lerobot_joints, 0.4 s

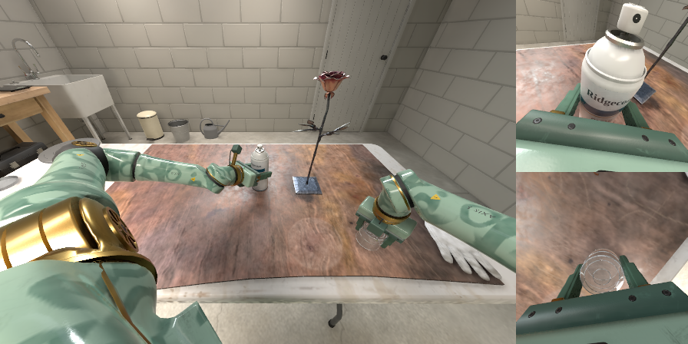R joints 105 -3 -106 59 -118 84 -135, 634 25 772, 20 -2 -98, -9 -100 0, 63. L joints 19 83 -30 118 -3 -37 104, 577 421 825, 93 0 -36, 0 -100 0, 65. Torso joints 183. Camera 199 59 1227, 55 56 -62, 71 -71 0
{"right_j1.pos": 104.9, "right_j2.pos": -2.5, "right_j3.pos": -106.2, "right_j4.pos": 58.9, "right_j5.pos": -118.3, "right_j6.pos": 84.2, "right_j7.pos": -135.4, "right_grip.pos": 57, "left_j1.pos": 18.8, "left_j2.pos": 82.9, "left_j3.pos": -30.1, "left_j4.pos": 118.5, "left_j5.pos": -2.6, "left_j6.pos": -37.1, "left_j7.pos": 103.9, "left_grip.pos": 59, "t1.pos": 182.5}

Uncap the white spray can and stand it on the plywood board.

{"right_j1.pos": 104.6, "right_j2.pos": -2.7, "right_j3.pos": -106.2, "right_j4.pos": 58.5, "right_j5.pos": -118.4, "right_j6.pos": 84.1, "right_j7.pos": -135.1, "right_grip.pos": 48, "left_j1.pos": 19.0, "left_j2.pos": 82.1, "left_j3.pos": -30.5, "left_j4.pos": 117.4, "left_j5.pos": -2.6, "left_j6.pos": -36.5, "left_j7.pos": 103.2, "left_grip.pos": 50, "t1.pos": 181.4}
